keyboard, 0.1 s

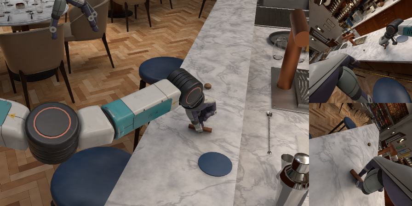R 140 556 731, 26 96 -8, 30 0 95, 0, tips 14 40 122, 16 66 123, 6 36 85, -9 31 75, -17 31 66. L -214 287 807, 0 100 0, -89 0 -47, 93, tips 15 10 122, 21 -103 119, 4 -105 123, -13 -106 119, -28 -101 98. Camera 572, 0 54 84, 100 0 0

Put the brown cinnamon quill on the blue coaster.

R> r7 thumb 0 -2 1 middle 0 0 -1 little 0 -1 -1
